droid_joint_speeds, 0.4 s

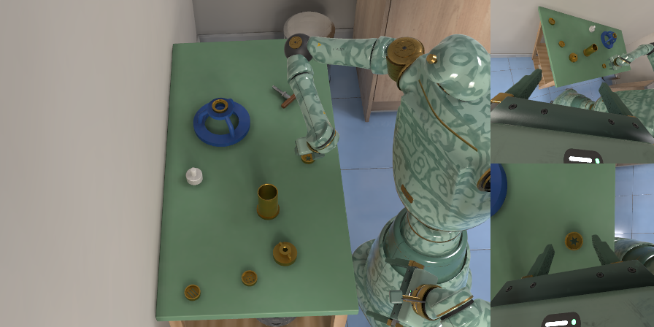R joints 82 50 -103 129 -161 135 133, 314 -287 67, -9 -47 -88, -98 19 0, 73. L joints 77 69 -37 94 -96 110 -43, 469 329 389, 25 -70 -67, -70 -61 38, 110. Torso joints 362. Base. Camera 941 795 1698, -21 -55 -81, -92 40 -4

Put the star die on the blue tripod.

[0.03, -0.02, -0.10, -0.02, 0.03, -0.09, 0.12, 0.34, 0.00, 0.00, 0.00, 0.00, 0.00, 0.00, 0.00, 0.00, -0.001, 0.000, 0.000, 0.000]
